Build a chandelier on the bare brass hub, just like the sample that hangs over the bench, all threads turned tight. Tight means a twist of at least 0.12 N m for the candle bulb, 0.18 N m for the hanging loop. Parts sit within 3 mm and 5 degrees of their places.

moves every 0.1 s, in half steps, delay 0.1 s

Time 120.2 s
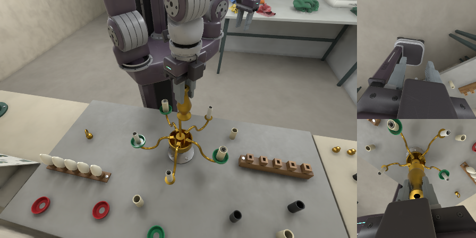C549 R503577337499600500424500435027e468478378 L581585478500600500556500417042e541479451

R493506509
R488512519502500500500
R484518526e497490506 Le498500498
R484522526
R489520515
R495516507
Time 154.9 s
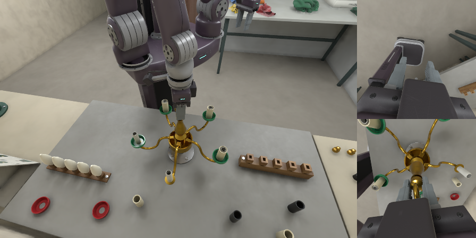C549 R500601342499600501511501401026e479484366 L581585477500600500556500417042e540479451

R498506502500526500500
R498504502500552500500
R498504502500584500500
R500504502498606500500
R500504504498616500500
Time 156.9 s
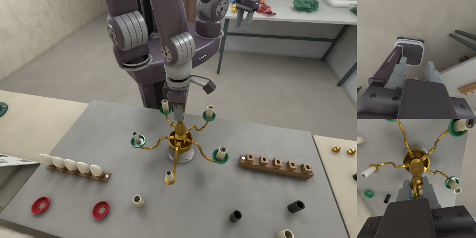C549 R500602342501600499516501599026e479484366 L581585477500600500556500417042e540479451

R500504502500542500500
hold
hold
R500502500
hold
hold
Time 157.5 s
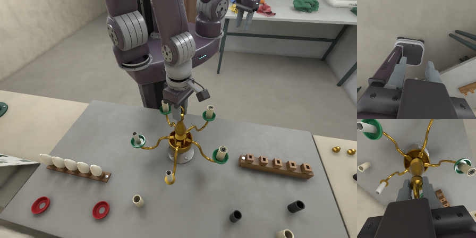C549 R500602342500600499557501582026e479484366 L581585478500600500556500417042e540479451

hold
R500502500500500500522
hold
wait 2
R498502500500498500500
R498502500502480500500
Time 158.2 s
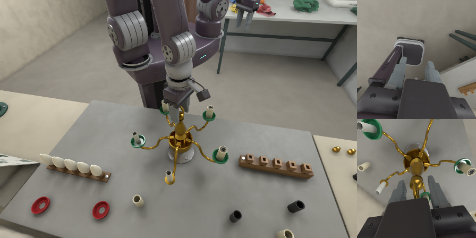C549 R500602342500600498557501582048e479484366 L581585478500600500556500417042e540479451

R500502502504454500500
R500502500502424500500
R500504500502402500500
R498504500502388500500
R498502500500386500500
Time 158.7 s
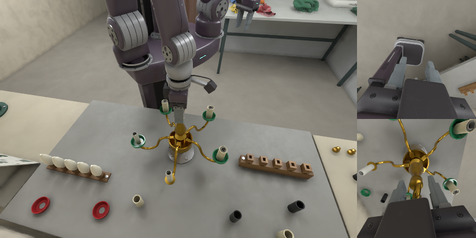C549 R500602342500600500501500600048e479484366 L581585478500600500556500417042e540479451

R498502500500386500500
R500502500502384500500
R500502500502384500500
R498502500502386498500
R498502500502386498500
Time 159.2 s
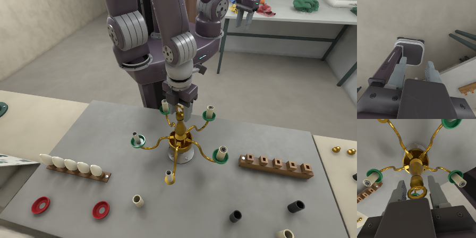C549 R500602342500600500414500551048e479484366 L581585478500600500556500417042e540479451

R498502500500386500500
R500502500500384500500
R500502500502384500500
R500502498502386500500
R498504498500386500500
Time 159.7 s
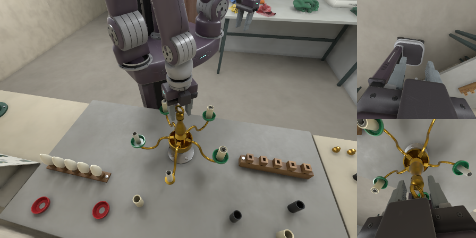C549 R500602343500600500412500452048e479484366 L581585478500600500556500417042e540479451

R498504500500384498500
R498502500502386498500
R500502500500386500500
R500502500500384500500
R500502500500384500500
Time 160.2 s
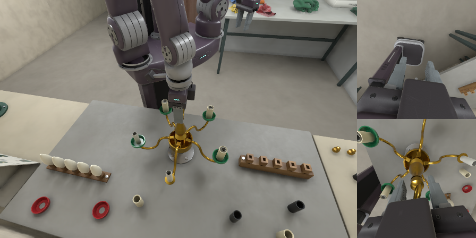C549 R500602342500600500486500401048e479484366 L581585478500600500556500417042e540479451

R498502500500386500500
R498502500500386500500
R498502500502386500500
R500502498502386500500
R500502498500386498500
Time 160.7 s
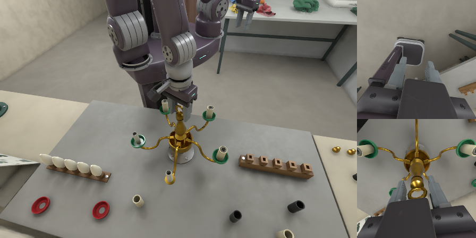C549 R500602343500600500584500446048e479484366 L581585478500600500556500417042e540479451

R498502500500386498500
R498502500500388500500
R500502500500402500500
R500502500502422500500
R498502500502454500500
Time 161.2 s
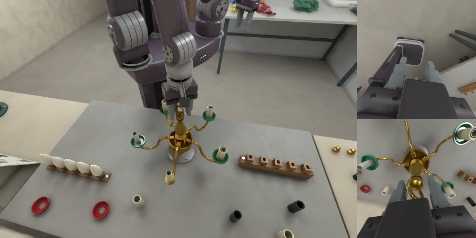C549 R500602343500600500593500537048e479484366 L581585478500600500556500417042e540479451

hold
R498504500500498498500
hold
R500502500
hold
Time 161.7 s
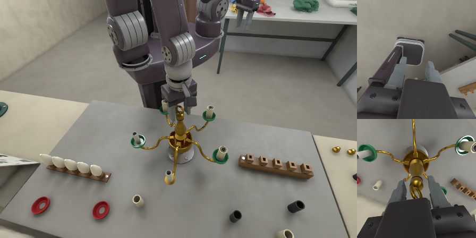C549 R500602343500600500587500550048e479484366 L581585478500600500556500417042e540479451

hold
R500502498500500500474
hold
hold
hold
R500502500500510500500
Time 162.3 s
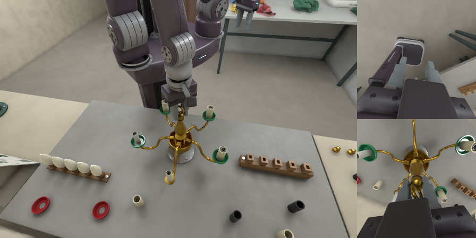C549 R500602342500600500587500550027e479484366 L580585478500600500556500417042e540479451

R500502500500532500493
R500502500500560500504
R500502500498588500500
R500502500498606502500
R500502500500614502500
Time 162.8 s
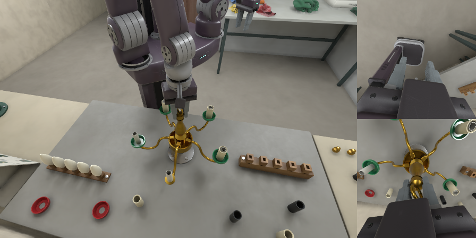C549 R500602342500600500599500512027e479484366 L581585478500600500556500417042e540479451

R500502500500616500500
R500502500500616500500
R500502500500614502500
R500502500500614502500
R500502500500614500500
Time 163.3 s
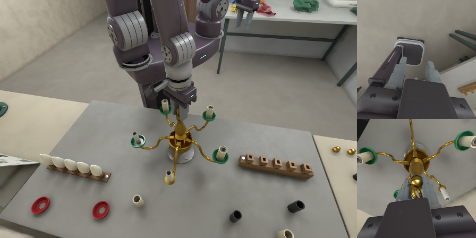C549 R500602342500600500561500421027e479484366 L581585478500600500556500417042e540479451

R500504500500616500500
R500504500500616500500
R500502500498614500500
R500502500498614500500
R500502500500614500500
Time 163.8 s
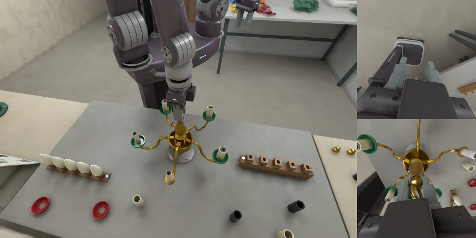C549 R500602342500600500473500404027e479484366 L581585478500600500556500417042e540479451

R500502500500616500500
R500504500500616500500
R500504500500614500500
R500502500500614502500
R500502500500616502500
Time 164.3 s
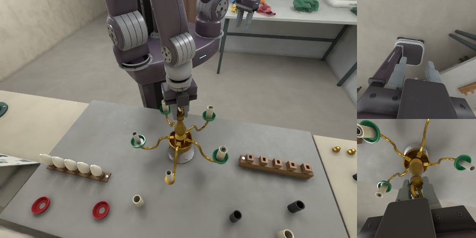C549 R500602342500600500401500484027e479484366 L581585478500600500556500417042e540479451

R500502500498614502500
R500504500498614500500
R500502500498616500500
R500502500500616500500
R500502500500614500500
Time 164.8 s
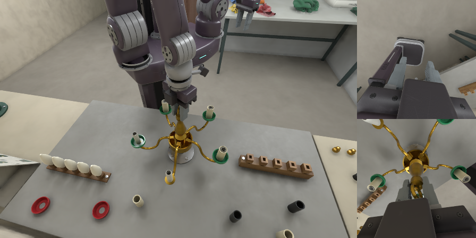C549 R500602342500600500436500577027e479484366 L581585478500600500556500417042e540479451

R500502500498614500500
R500502500498614500500
R500502500498608500500
R500502500498588500500
R500502500500562500500
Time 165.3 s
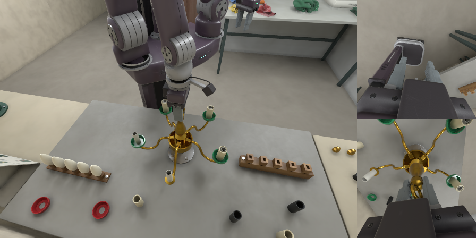C549 R500602342500600500532500595027e479484366 L581585478500600500556500417042e540479451

R500502500500532500500
hold
hold
R500502500500500500521
hold
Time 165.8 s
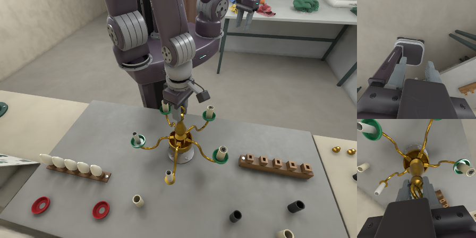C549 R500602342500600500557500582027e479484366 L581585478500600500556500417042e540479451

hold
hold
R500504500500498500500
R500504500500480500500
R500502500500454500500
R500502500500426500500
